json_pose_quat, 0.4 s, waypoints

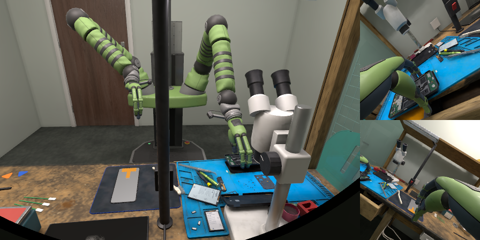R 658 -121 136, 57 10 -82, 81 14 58, 30, tips 15 18 147, 23 63 144, 6 63 144. L 818 257 14, 33 12 -94, -94 -4 -33, 79, tips 14 4 146, 23 -89 144, 6 -89 145. Camera 1431 -2 440, -92 6 -39, 6 100 1
{"right": {"position": [0.658, -0.121, 0.136], "rotation": [0.194, 0.613, 0.730, 0.232], "gripper": 0.030, "thumb": [0.015, 0.018, 0.147], "index": [0.023, 0.063, 0.144], "middle": [0.006, 0.063, 0.144]}, "left": {"position": [0.818, 0.257, 0.014], "rotation": [0.157, -0.717, 0.675, -0.080], "gripper": 0.079, "thumb": [0.014, 0.004, 0.146], "index": [0.023, -0.089, 0.144], "middle": [0.006, -0.089, 0.145]}}

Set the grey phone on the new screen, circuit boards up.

{"right": {"index": [0.023, 0.064, 0.144]}, "left": {"position": [0.819, 0.257, 0.004], "rotation": [0.159, -0.717, 0.674, -0.080], "gripper": 0.064, "thumb": [0.015, -0.011, 0.149], "index": [0.022, -0.072, 0.142], "middle": [0.005, -0.082, 0.144]}}
